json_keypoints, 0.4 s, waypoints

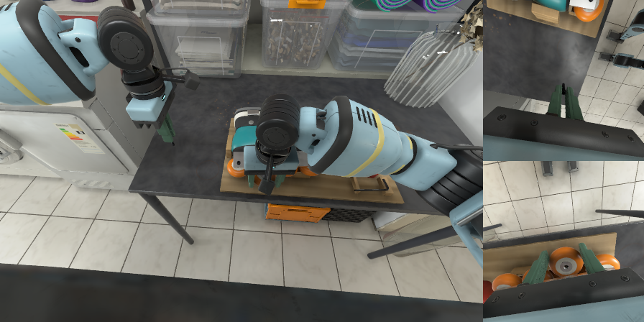R 458 -38 778, 0 1 -100, -9 100 1, 58. L 519 204 873, -1 0 -100, -100 0 1, 9. Base. Camera 215 5 1207, 58 4 -81, 7 -100 0
{"right": {"points": [458.1, -39.1, 897.8, 461.9, -76.5, 777.3, 454.9, 1.4, 778.3]}, "left": {"points": [519.7, 204.1, 993.0, 504.5, 203.6, 873.1, 533.3, 203.7, 872.9]}, "base": [0.0, 0.0, 0.000]}

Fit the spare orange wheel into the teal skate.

{"right": {"points": [476.7, -37.9, 897.8, 479.6, -71.9, 777.3, 473.1, -0.6, 778.3]}, "left": {"points": [518.9, 204.4, 993.2, 508.7, 204.0, 873.2, 528.7, 204.0, 873.2]}, "base": [-0.1, -0.2, 0.000]}
